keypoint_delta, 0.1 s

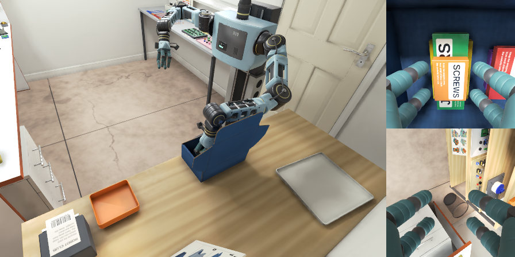R -139 561 1176, 2 82 -57, 39 -53 -75, 40, tips 19 -28 131, 19 28 131, -19 27 131, -19 -28 131. L 102 688 611, 0 100 0, 84 0 54, 48, tips 19 32 130, 19 -32 131, -19 -33 131, -19 32 131. Base. Camera 1513, 4 66 75, 100 -5 0

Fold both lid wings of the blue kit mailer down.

R500500500499502504502497497t500500500i500500500m500500500r500500500 L500498500504499502496499497t500501500i500499500m500500500r500501500 B500500500
